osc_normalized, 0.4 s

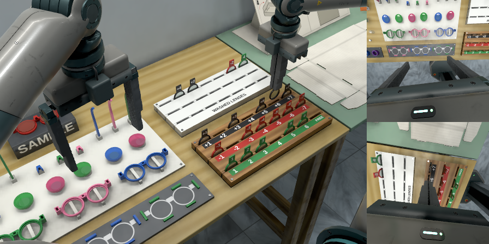R 540 -295 66, 0 0 -100, -99 11 0, 2. L 511 246 264, 0 0 -100, 0 -100 0, 128. Base. Camera 49 437 771, 56 -45 -70, -66 -75 -5

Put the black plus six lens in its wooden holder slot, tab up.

[0.003, 0.000, -0.126, 0.000, 0.000, 0.000, 1.00, 0.002, 0.001, -0.001, 0.000, 0.000, 0.000, -1.00, 0.000, 0.000, 0.000]
